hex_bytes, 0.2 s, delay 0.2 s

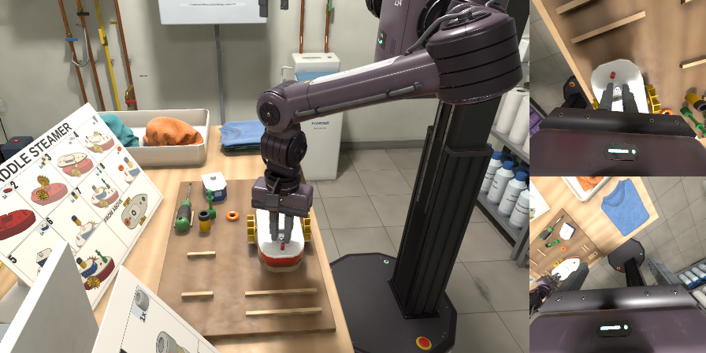R 26 178 1105, 0 100 0, 47 0 88, 110. L 34 534 622, 0 100 0, -95 0 32, 16. Base. Camera 615, 0 53 85, 100 0 0

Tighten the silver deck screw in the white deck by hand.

8008008008008008000008047F87B980380426BDBA800800800
